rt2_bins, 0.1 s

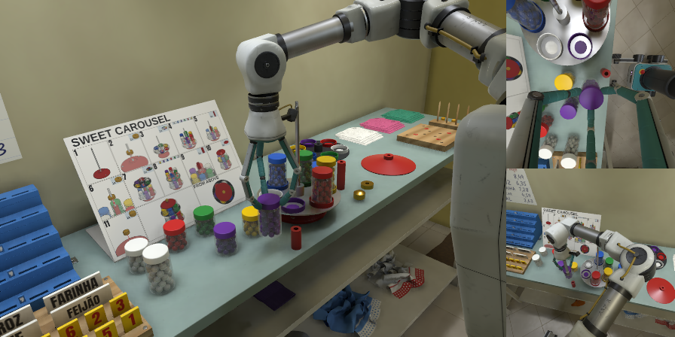R 503 -49 126, 0 0 -100, -88 47 0, 43, tips 0 -26 199, 25 15 199, -24 15 200. Base. Camera -36 434 527, 70 -58 -41, -66 -75 -6

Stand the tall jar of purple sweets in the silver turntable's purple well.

0 133 113 134 128 128 128 214 128 128 128 128 128 128 128 128 128 128 128 128
